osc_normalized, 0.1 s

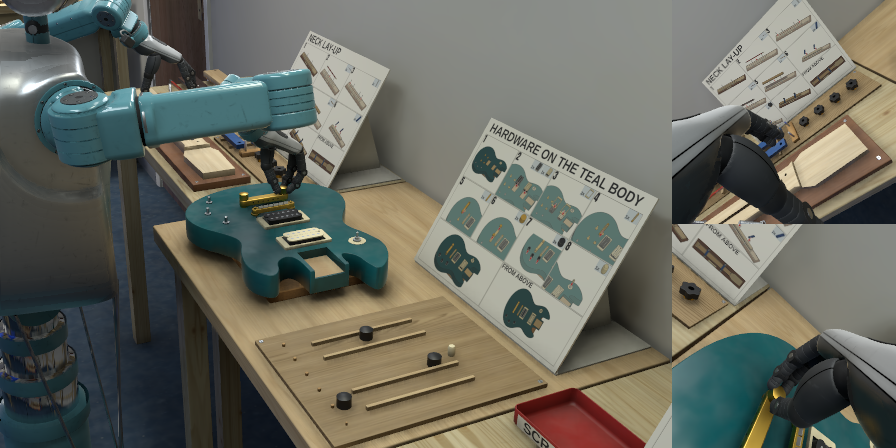R 501 -57 943, -1 1 -100, 99 -14 -1, 6, tips 10 36 123, 25 54 124, 7 60 125. L 420 319 1048, 0 0 -100, -100 0 0, 96, tips 15 12 123, 21 -106 124, 4 -106 125. Base. Camera -294 -1509 1612, 49 77 -41, 85 -53 1

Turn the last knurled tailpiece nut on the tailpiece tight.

[0.000, 0.000, 0.000, -0.001, 0.002, -0.191, 1.00, 0.000, 0.000, 0.000, 0.000, 0.000, 0.000, 0.000, 0.000, 0.000, 0.000, 0.000, 0.000, 0.000, 0.000, 0.000, -1.00, 0.000, 0.000, 0.000, 0.000, 0.000, 0.000, 0.000, 0.000, 0.000, 0.000, 0.000, 0.000]
